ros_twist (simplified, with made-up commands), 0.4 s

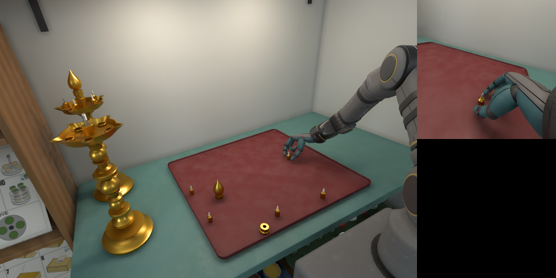R 538 -139 883, 2 57 -82, 100 -4 0, 17, tips 13 18 104, 13 60 105, 6 37 62. Base. Camera -24 417 1378, 82 -33 -47, -42 -90 -10

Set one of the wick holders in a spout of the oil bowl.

twist: {linear: {x: 0.000, y: 0.000, z: 0.000}, angular: {x: 0.00, y: 0.00, z: 0.00}}
gripper: {position: 0.009}
thumb: {thumb_x: 0.000, thumb_y: 0.013, thumb_z: 0.000}
index: {index_x: 0.000, index_y: -0.013, index_z: 0.000}
middle: {middle_x: 0.000, middle_y: 0.000, middle_z: 0.000}
cmd_vel: {linear: {x: 0.000, y: 0.000}, angular: {z: 0.000}}
